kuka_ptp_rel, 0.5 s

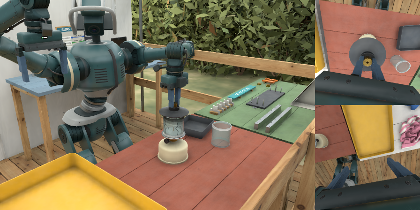R joints -4 123 30 89 -55 111 -164, 349 -425 429, 0 0 -100, 0 -100 0, 110. L joints 102 12 -86 76 100 -98 -120, 493 13 246, 0 0 -100, 10 100 0, 23. Torso joints 368. Base. Camera 1115 -795 632, -62 70 -36, 75 66 0

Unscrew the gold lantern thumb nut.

R: PTP_REL {A1 0.22, A2 -0.28, A3 -0.11, A4 0.39, A5 -0.13, A6 -0.06, A7 0.17}
L: PTP_REL {A1 2.17, A2 0.07, A3 -2.92, A4 0.30, A5 2.37, A6 1.84, A7 56.98}
L: GRIP(14.5)
SET_torso({t1 1.5})
